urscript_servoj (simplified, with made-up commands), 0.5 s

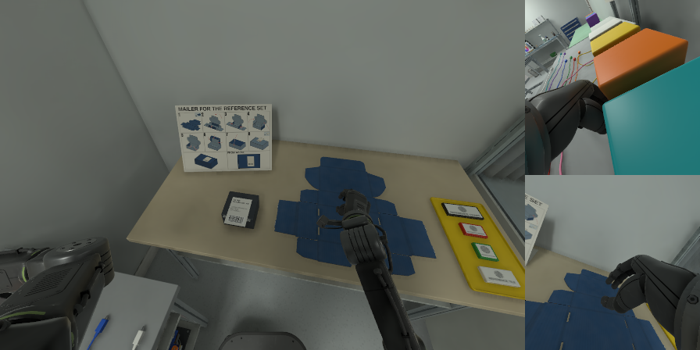R joints -11 15 -10 133 -24 -64 53, 467 -231 1015, 52 2 -85, 76 -48 45, 21, tips 12 23 104, 20 56 105, 5 56 105, -8 33 55, -18 33 50. L joints 44 22 97 72 -82 -69 90, 149 705 905, 2 26 -97, 100 -8 0, 9, tips 10 -29 104, 19 -50 106, 5 -51 105, -9 -36 47, -18 -35 43. Torso joints 844. Base. Head 0 48. Camera 130 0 1513, 67 0 -74, 0 -100 0
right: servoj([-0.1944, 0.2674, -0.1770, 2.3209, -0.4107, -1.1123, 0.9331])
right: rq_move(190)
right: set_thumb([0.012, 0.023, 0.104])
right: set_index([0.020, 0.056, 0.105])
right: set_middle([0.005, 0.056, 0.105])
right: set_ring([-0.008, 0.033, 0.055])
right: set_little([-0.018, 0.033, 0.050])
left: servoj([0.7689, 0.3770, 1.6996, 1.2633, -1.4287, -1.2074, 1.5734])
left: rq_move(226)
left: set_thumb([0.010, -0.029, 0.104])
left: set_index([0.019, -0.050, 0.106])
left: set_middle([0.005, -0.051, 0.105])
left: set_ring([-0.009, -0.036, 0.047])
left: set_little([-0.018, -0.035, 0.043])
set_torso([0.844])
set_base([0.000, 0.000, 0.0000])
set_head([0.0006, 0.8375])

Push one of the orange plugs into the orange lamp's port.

right: servoj([-0.1965, 0.2679, -0.1763, 2.3203, -0.4110, -1.1096, 0.9345])
right: rq_move(189)
right: set_thumb([0.012, 0.022, 0.104])
right: set_middle([0.005, 0.056, 0.104])
right: set_little([-0.018, 0.032, 0.050])
left: servoj([0.8079, 0.3394, 1.7058, 1.3587, -1.4440, -1.2038, 1.5162])
left: rq_move(181)
left: set_thumb([0.011, -0.021, 0.104])
left: set_index([0.019, -0.058, 0.105])
left: set_middle([0.005, -0.059, 0.105])
left: set_ring([-0.009, -0.035, 0.049])
left: set_little([-0.018, -0.034, 0.046])
